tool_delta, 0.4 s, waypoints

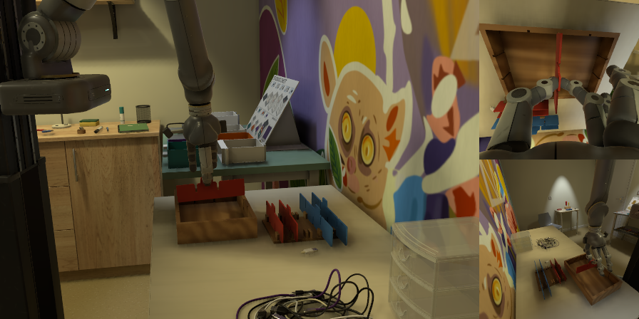R -99 352 1257, 4 99 11, -16 -10 98, 0, tips 0 -12 175, 30 94 176, 0 9 177, -30 100 175. Camera 482, -1 24 97, 100 2 0

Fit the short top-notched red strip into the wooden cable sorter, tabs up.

R500500506496500499500t500524486i500500500m500462475r500500500
